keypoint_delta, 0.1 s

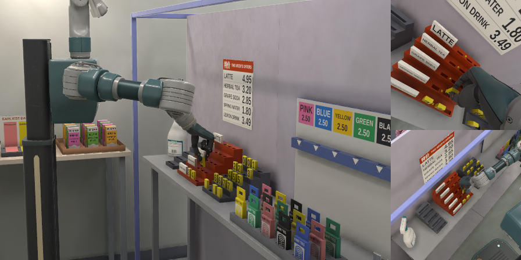R 27 428 2035, 0 100 0, 95 0 32, 0, tips 16 37 124, 16 57 125, 6 45 63, -10 43 56, -22 42 50. Base. Camera 519, 0 16 99, 100 0 0

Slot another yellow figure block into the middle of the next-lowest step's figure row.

R499502499501501500501500500t502510497i501490496m500499500r500499500l500500500 B500500500
